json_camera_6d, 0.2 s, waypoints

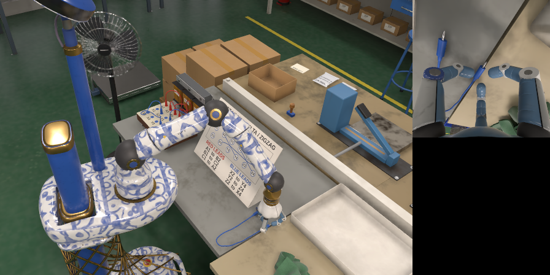R 245 352 1649, 0 77 64, 55 53 -64, 29, tips 0 -22 133, 19 11 133, -19 11 132. Base. Camera 1359, 1 -76 -65
{"arm": {"position": [0.245, 0.352, 1.649], "rotation": [0.834, -0.356, 0.422, 0.552, 0.534, -0.640], "gripper": 0.029, "thumb": [0.000, -0.022, 0.133], "index": [0.019, 0.011, 0.133], "middle": [-0.019, 0.011, 0.132]}, "base": [0.000, 0.000, 0.000]}

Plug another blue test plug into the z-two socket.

{"arm": {"position": [0.245, 0.362, 1.656], "rotation": [0.828, -0.360, 0.430, 0.561, 0.532, -0.635], "gripper": 0.028, "thumb": [0.000, -0.022, 0.133], "index": [0.019, 0.011, 0.133], "middle": [-0.020, 0.011, 0.132]}, "base": [0.000, 0.000, 0.000]}
